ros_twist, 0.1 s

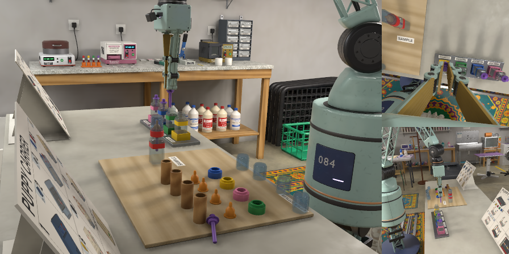R 383 -460 206, 2 2 -100, -30 -95 -2, 11. Base. Camera 1223 564 418, -65 -71 -26, -74 67 3

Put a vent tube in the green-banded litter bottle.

twist: {linear: {x: -0.116, y: -0.164, z: 0.007}, angular: {x: 0.00, y: 0.00, z: 0.00}}
gripper: {position: 0.008}
cmd_vel: {linear: {x: 0.000, y: 0.000}, angular: {z: 0.00}}
